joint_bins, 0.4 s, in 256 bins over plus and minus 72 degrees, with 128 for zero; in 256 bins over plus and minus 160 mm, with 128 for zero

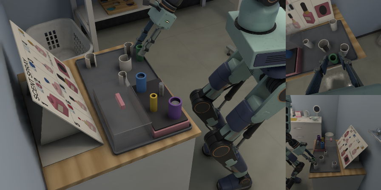R joints -22 32 -45 145 -59 -44 -143, 456 -58 64, 58 14 -80, 24 -97 0, 42. Torso joints 332. Camera 560 975 803, -7 -72 -69, -99 13 -3

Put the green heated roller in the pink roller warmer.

128 129 128 128 129 128 128 78 128
